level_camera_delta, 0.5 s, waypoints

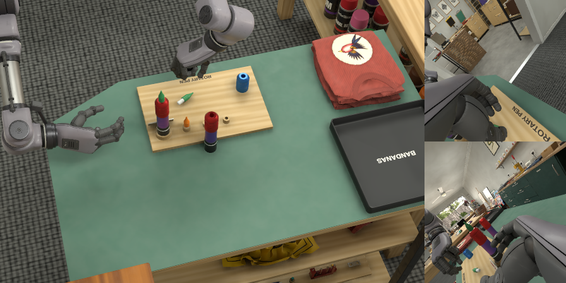R -214 1407 996, 60 23 76, 79 0 -62, 48, tips 15 15 124, 23 79 125, 5 78 125, -11 40 66, -27 38 59. L -16 1444 1164, 1 100 -8, 100 -1 -5, 26, tips 15 -27 125, 22 -67 125, 5 -67 125, -11 -40 66, -27 -37 59. Base. Camera 2321, 2 83 55, 100 -3 0

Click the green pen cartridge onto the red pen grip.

R500500500500500500499t500499500i500500500m500500499r500500499l500500500 L500491488495552503499t501501500i500499500m500500500r500500500l500500501 B500500500
